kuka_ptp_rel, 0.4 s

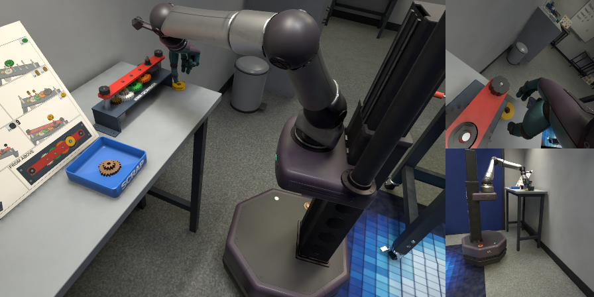R joints -55 45 -77 92 7 68 81, 525 -66 874, -1 0 -100, -12 -99 0, 54, tips 15 13 124, 23 81 125, 7 82 125, -10 40 66, -22 39 60. Torso joints 493. Base. Camera 230 742 1357, 11 -73 -68, -96 -25 10

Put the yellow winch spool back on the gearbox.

PTP_REL {A1 1.07, A2 1.14, A3 1.23, A4 0.15, A5 0.82, A6 -1.22, A7 0.29}
GRIP(54.4)
